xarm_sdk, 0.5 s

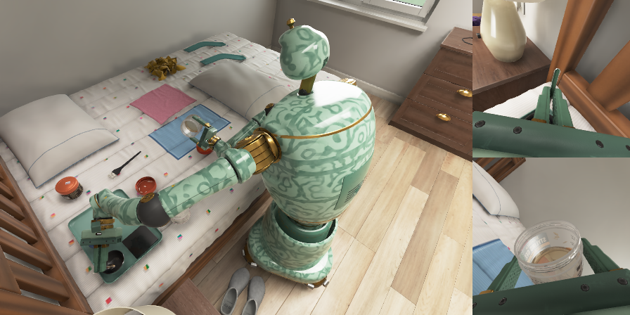R 602 189 162, 95 24 21, -9 -44 89, 92. L 279 767 112, -70 53 -47, 60 80 1, 7. Base. Camera -158 587 923, 48 -44 -76, -65 -76 2
right.set_servo_cartesian([602.3, 188.5, 161.8, 76.8, -23.2, 109.5])
right.set_gripper_position(710)
left.set_servo_cartesian([279.4, 766.6, 112.4, 178.9, -61.7, 144.1])
left.set_gripper_position(51)
base.move(0.0, 0.0, 0.0)

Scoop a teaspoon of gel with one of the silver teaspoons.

right.set_servo_cartesian([602.2, 188.4, 162.1, 76.7, -23.2, 109.5])
right.set_gripper_position(537)
left.set_servo_cartesian([278.4, 766.6, 110.0, 179.2, -61.6, 143.9])
left.set_gripper_position(1)
